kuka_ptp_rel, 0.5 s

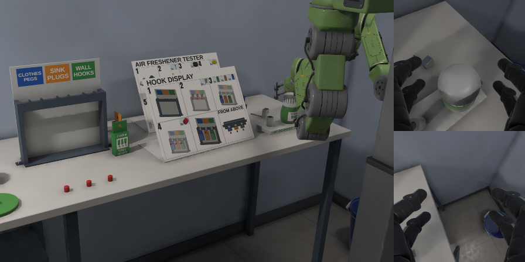R joints 20 -26 85 76 147 104 -123, 570 -377 279, 70 -26 -67, -34 -94 0, 88, tips 19 -52 147, 18 52 147, -18 52 147, -18 -52 147. L joints -33 -19 52 85 22 -78 112, 544 -104 142, 66 -43 -62, -55 -84 0, 104, tips 19 60 147, 18 -60 147, -18 -60 147, -18 60 147. Torso joints 732. Base. Camera -831 1150 691, 80 -47 -37, -49 -87 3

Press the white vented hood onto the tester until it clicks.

R: GRIP(88.5)
L: PTP_REL {A1 -0.07, A2 -0.80, A3 4.76, A4 1.64, A5 2.53, A6 -7.03, A7 2.65}
L: GRIP(104.4)
